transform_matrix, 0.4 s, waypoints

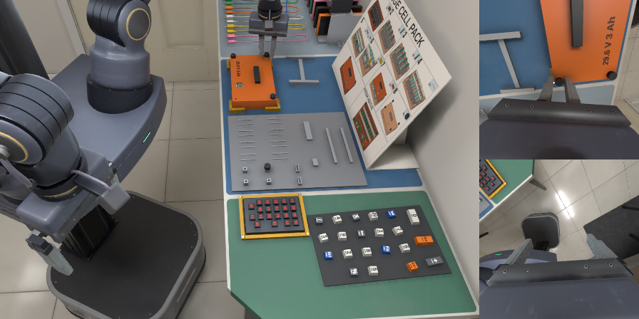R 327 -262 277, 0 0 -100, 0 -100 0, 110. L 302 541 50, 0 0 -100, -97 -24 0, 22. Base. Camera 629 -432 777, -25 58 -77, 92 40 1
right matrix: 1.000 0.000 -0.002 0.327 0.000 -1.000 -0.002 -0.262 -0.002 0.002 -1.000 0.277; gripper: 0.110
left matrix: 0.242 -0.970 0.002 0.302 -0.970 -0.242 -0.004 0.541 0.004 -0.001 -1.000 0.050; gripper: 0.022
base: 0.000 0.000 0.000

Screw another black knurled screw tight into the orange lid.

right matrix: 1.000 0.000 -0.002 0.327 0.000 -1.000 -0.001 -0.262 -0.002 0.001 -1.000 0.277
left matrix: 0.917 -0.399 0.003 0.302 -0.399 -0.917 -0.001 0.541 0.004 0.000 -1.000 0.050
